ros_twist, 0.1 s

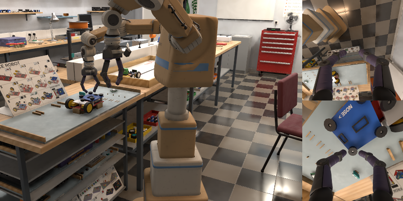R 485 -293 93, 0 0 -100, 95 31 0, 31, tips 0 -24 146, 0 23 147. L 308 308 301, 0 -1 -100, 63 78 0, 31, tips 0 24 146, 0 -23 147. Base. Camera 240 1385 588, -7 -95 -32, -100 7 2

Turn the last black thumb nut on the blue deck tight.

right_twist: {linear: {x: 0.000, y: 0.000, z: 0.000}, angular: {x: 0.00, y: 0.00, z: 2.07}}
right_gripper: {position: 0.031}
right_thumb: {thumb_x: 0.000, thumb_y: 0.000, thumb_z: 0.000}
right_index: {index_x: 0.000, index_y: 0.000, index_z: 0.000}
left_twist: {linear: {x: 0.000, y: 0.000, z: 0.000}, angular: {x: 0.00, y: 0.00, z: 0.00}}
left_gripper: {position: 0.031}
left_thumb: {thumb_x: 0.000, thumb_y: 0.000, thumb_z: 0.000}
left_index: {index_x: 0.000, index_y: 0.000, index_z: 0.000}
cmd_vel: {linear: {x: 0.000, y: 0.000}, angular: {z: 0.00}}
